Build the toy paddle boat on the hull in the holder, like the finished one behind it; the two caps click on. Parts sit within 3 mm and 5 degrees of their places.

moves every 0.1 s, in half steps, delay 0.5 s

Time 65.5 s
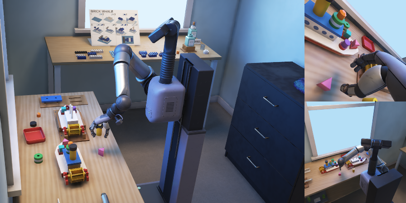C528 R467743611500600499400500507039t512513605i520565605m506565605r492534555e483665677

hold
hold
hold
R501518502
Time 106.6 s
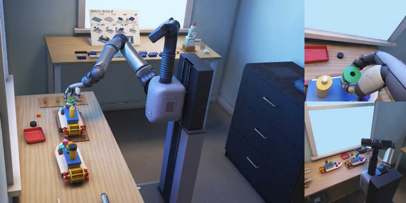C528 R422731668481589458407497536030t512517604i520559605m505561605r492536547e475673747

hold
R502518499
R502532499502498499500
R502542499
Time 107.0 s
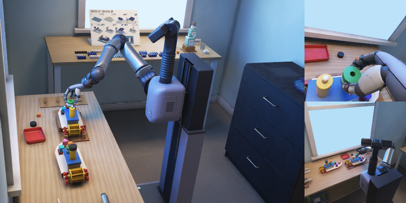C528 R422732667481589457407498536030t512517604i520559605m505561605r492536547e475674747

R502540499
R502534499
R502526499t501513498i499494499m500493498
R502516499t500504499i500498499m500498499
Rt500499500i500501500m500501500
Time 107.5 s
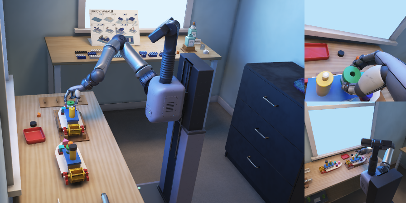C528 R422735668482589458407498535030t512517604i520559605m505561605r492536547e474674746

Rt500498500i500502500m500502500
Rt500497500i500503500m500503500
Rt500496500i500504500m500504500
Rt500494500i500507500m500506500r500499504
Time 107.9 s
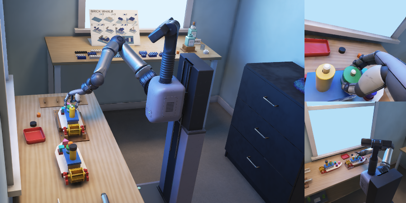C528 R422740668482589458406498535031t512516605i520559605m505561605r492536547e472676745

Rt500496500r500498505
Rt500498500r500498506
Rr500499505
hold
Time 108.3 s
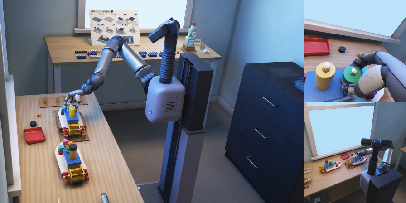C528 R422741668482589458406498535036t512514604i520562605m505563605r492536547e472676745

R501500498r500500502
Rr500500501
Rr500500501
hold
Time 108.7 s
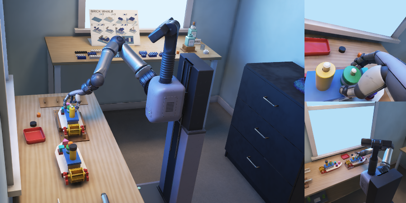C528 R422741668482589458406498535046t512510604i520568605m505569605r492534552e472676745

hold
R500478500e509498508
R496456501500502500500e516492510
R476432509503506497500e519484507
R451430517505512496500t501504500i500496500m500496500
R421456528511518495500t501505500i500495500m500495500
R400492537512524492500i500495500m500495500
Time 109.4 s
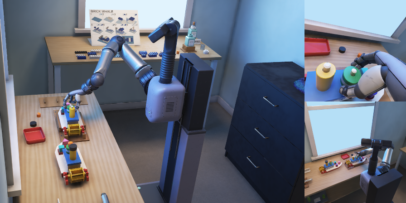C528 R422740668482589458406498535046t512510604i520568605m505569605r492534555e472676745

R389524542514526492500t500501500i500499500m500499500
R386538543514528492500t500505500i499498500m500497500
R386544543514528492500t500502500i500499500m500498500
R389548542512526492500t500505499i500497499m500497499
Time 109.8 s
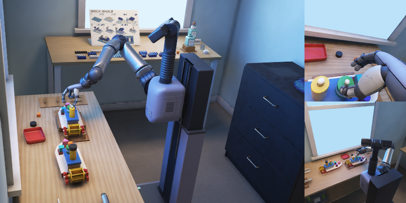C528 R418731669482590460407498538045t512510604i520568605m505568605r492534555e474674746

R401554539510524493500t499500500i500499500m500499500
R416560532508520493500
R440568522506516494500t500499500m500501500
R460572514505510496500
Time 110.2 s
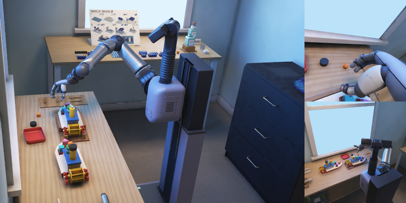C528 R401732676482593469413499550037t513514605i520564605m505564605r492534555e470674740

R481566508
R493554504
R500532500
R502516499
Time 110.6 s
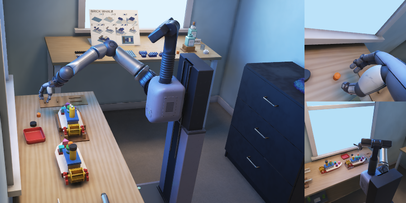C528 R383741683483596478421500562032t512517604i520562605m505562605r492534555e462680730

hold
hold
hold
hold
